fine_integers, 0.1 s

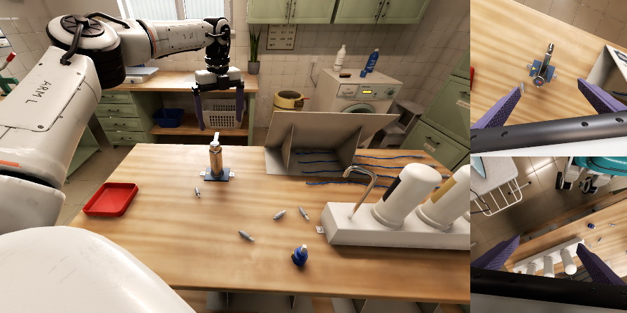R 418 -268 480, 0 0 -100, 0 100 0, 128. L 578 419 237, 0 0 -100, 88 -48 0, 128. Head 35 38. Camera 141 49 531, 64 45 -62, 58 -82 0
41803,-26842,48011,20,31404,30,12800,57823,41855,23743,-26984,-16085,-76,12800,6140,6639

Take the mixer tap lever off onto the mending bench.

41794,-26766,48023,13,31403,21,12800,56065,42459,19543,-27470,-15258,60,8800,6135,6636
